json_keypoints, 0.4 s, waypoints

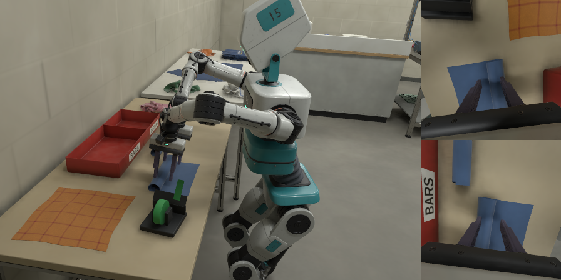R 442 -34 42, 12 -2 -99, -97 21 -12, 52. L 471 102 42, 12 -2 -99, 97 -21 12, 52. Base. Camera 386 1333 770, -7 -91 -42, -100 5 5
{"right": {"points": [428.1, -31.0, 161.2, 477.0, -41.4, 46.4, 407.5, -26.5, 37.7]}, "left": {"points": [456.8, 105.0, 160.8, 505.7, 95.0, 45.9, 436.2, 109.8, 37.3]}, "base": [0.0, 0.0, 0.000]}

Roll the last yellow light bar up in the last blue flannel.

{"right": {"points": [435.0, -31.9, 169.2, 487.0, -43.0, 54.9, 411.7, -27.0, 45.4]}, "left": {"points": [464.3, 104.4, 169.2, 516.5, 93.8, 54.9, 441.2, 109.7, 45.4]}}
